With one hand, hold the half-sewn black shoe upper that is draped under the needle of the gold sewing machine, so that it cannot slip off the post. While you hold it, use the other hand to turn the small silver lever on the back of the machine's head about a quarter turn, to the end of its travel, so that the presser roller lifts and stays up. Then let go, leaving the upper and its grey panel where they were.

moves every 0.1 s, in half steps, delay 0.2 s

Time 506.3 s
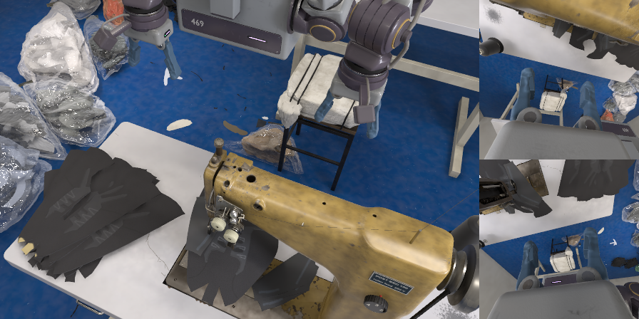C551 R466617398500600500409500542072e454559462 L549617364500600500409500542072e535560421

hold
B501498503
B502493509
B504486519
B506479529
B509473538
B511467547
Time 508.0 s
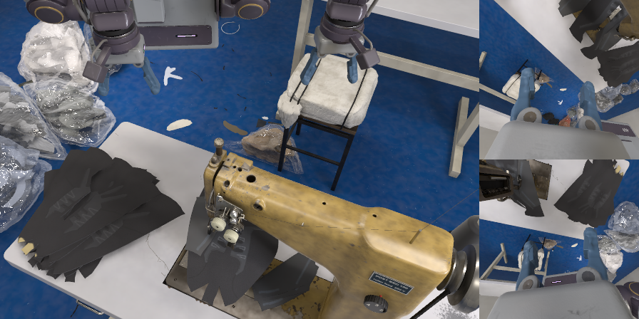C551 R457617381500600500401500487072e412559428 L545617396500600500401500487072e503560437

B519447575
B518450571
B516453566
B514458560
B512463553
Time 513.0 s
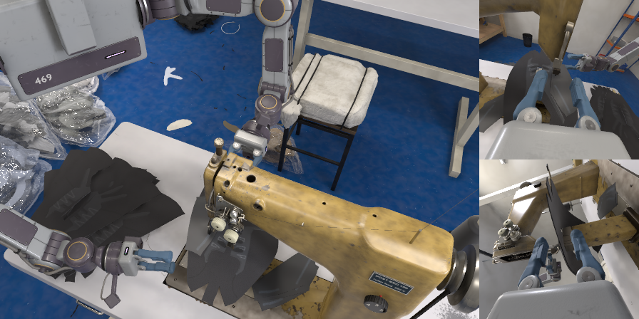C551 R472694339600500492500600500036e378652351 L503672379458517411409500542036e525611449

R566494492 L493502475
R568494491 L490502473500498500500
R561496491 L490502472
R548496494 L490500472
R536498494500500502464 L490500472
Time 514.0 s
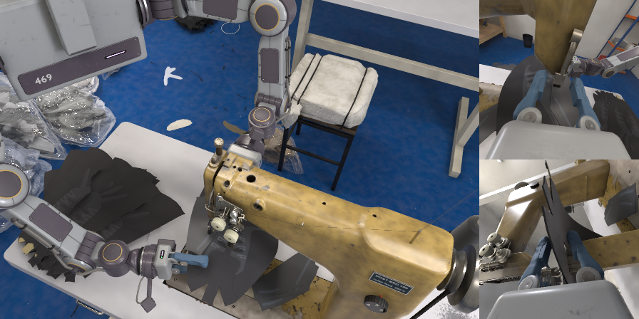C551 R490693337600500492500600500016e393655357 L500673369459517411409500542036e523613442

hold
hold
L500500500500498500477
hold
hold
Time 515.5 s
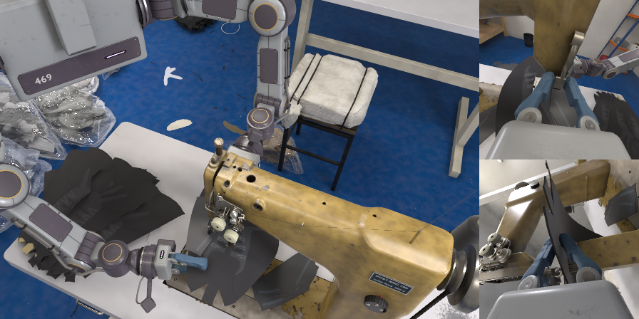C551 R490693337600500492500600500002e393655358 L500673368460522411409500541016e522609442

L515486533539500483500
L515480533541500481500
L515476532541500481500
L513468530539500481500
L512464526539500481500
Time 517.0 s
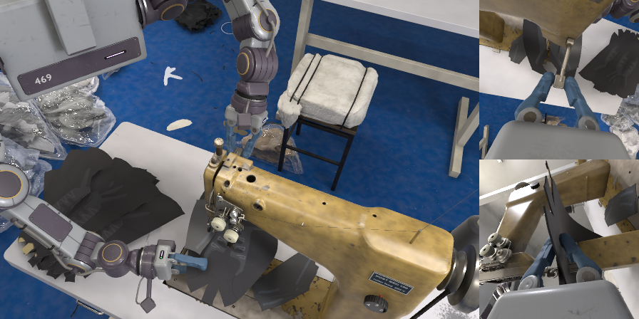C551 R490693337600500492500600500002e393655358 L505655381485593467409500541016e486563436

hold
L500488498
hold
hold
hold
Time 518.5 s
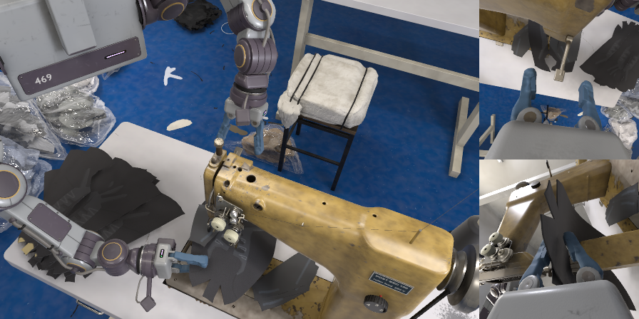C551 R490691337600500492500600500023e392654356 L506650383487595470409500541072e483561439

R484490501500500500540 L512470534
R464490504 L512474536
R439488503 L512476538
R423486504 L511480541
R413484506 L511482541
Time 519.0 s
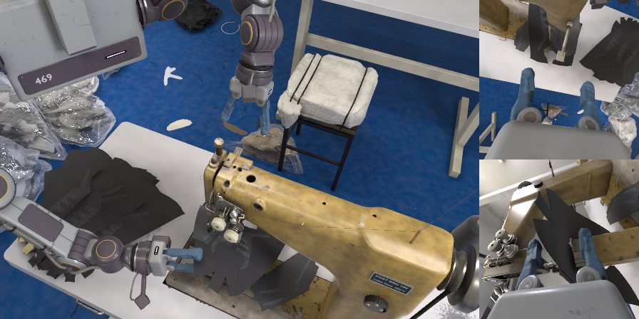C551 R485689337600500492500600500067e387650352 L509643390487595470409500541072e481557446

R411484507 L513486540
R417486506 L512488538
R429486505 L510492535
R446490506 L508494527
R460490505 L506496519
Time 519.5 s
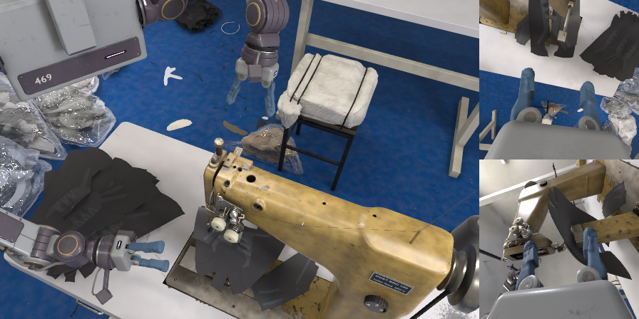C551 R467686338600501491499600500072e372644345 L511640399487595470409500541072e479555452

R478496503 L504496511
R490498500
L500500502
hold
hold
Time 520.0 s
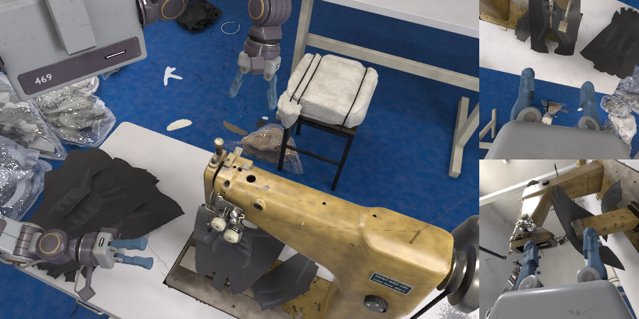C551 R461685339600500492500600500072e368642344 L512639402487595470409500541072e479555454

hold
hold
hold
hold
hold
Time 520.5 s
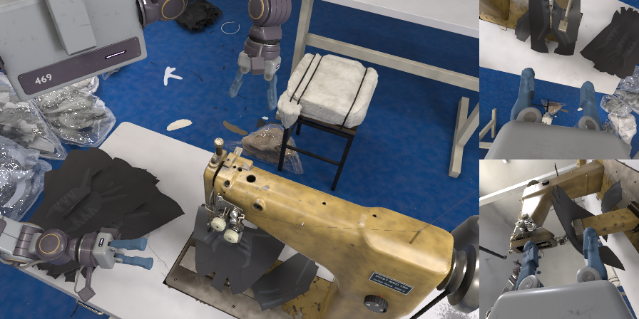C551 R461685339600500492500600500072e368642344 L512639402487595470409500541072e479555454

hold
hold
hold
hold
hold
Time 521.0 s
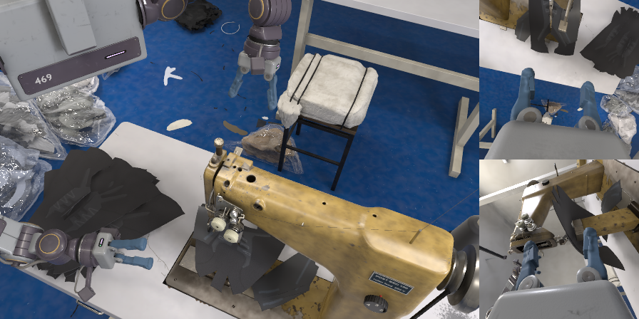C551 R461685339600500492500600500072e368642344 L512639402487595470409500541072e479555454

done
